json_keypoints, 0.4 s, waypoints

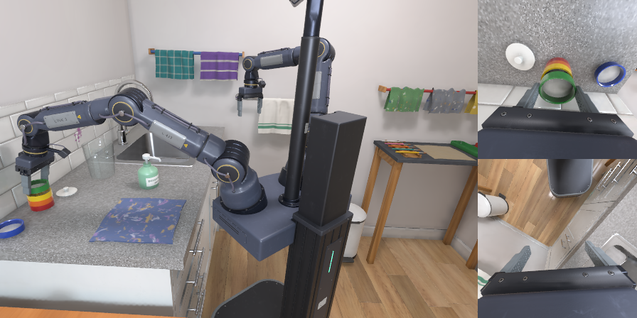R 428 -169 1155, 0 0 -100, 0 100 0, 110. L 477 710 998, 16 20 -97, -78 63 0, 70. Base. Camera -564 657 1451, 73 -56 -39, -60 -80 3
{"right": {"points": [428.5, -168.9, 1274.7, 428.3, -234.2, 1154.8, 428.3, -104.2, 1154.5]}, "left": {"points": [457.5, 686.7, 1114.0, 441.8, 738.5, 997.9, 511.4, 682.0, 997.9]}, "base": [0.0, 0.0, 0.000]}

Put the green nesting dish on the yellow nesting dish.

{"right": {"points": [428.5, -169.0, 1274.6, 428.4, -234.2, 1154.7, 428.4, -104.2, 1154.5]}, "left": {"points": [458.0, 685.7, 1108.8, 443.8, 736.4, 992.7, 510.7, 682.1, 992.8]}, "base": [0.0, 0.1, -0.001]}
